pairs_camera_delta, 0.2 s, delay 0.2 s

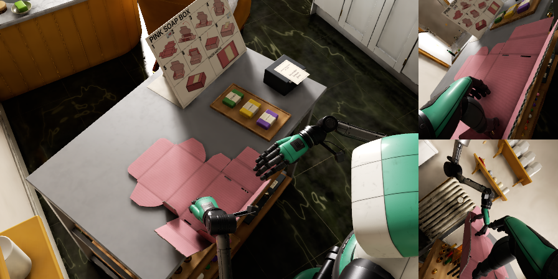R 190 100 1239, -60 60 53, -57 14 -81, 96, tips 15 -12 123, 21 102 125, 4 106 125, -13 107 122, -28 104 103. L -2 246 1243, -5 59 81, 35 77 -54, 57, tips 14 -9 124, 20 -81 125, 4 -83 125, -12 -83 122, -27 -85 109. Base. Camera 1904, -1 -59 -81

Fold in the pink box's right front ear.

R: position x=+2 y=+6 z=+6 rotation rx=-0.2 ry=+0.3 rz=-0.2 thumb thumb_x=+0 thumb_y=+1 thumb_z=+1 index index_x=+0 index_y=+4 index_z=-1 middle middle_x=+0 middle_y=+0 middle_z=+0 ring ring_x=+0 ring_y=-1 ring_z=+0 little little_x=+0 little_y=+0 little_z=+0 | L: position x=+0 y=+14 z=+16 rotation rx=-0.6 ry=+0.3 rz=-0.1 grip=-1 thumb thumb_x=+1 thumb_y=-2 thumb_z=+0 index index_x=+1 index_y=-3 index_z=+0 middle middle_x=+0 middle_y=+0 middle_z=+0 ring ring_x=+0 ring_y=+0 ring_z=+0 little little_x=+0 little_y=+0 little_z=+0 | base forward=+0 left=+0 turn_left=+0.0
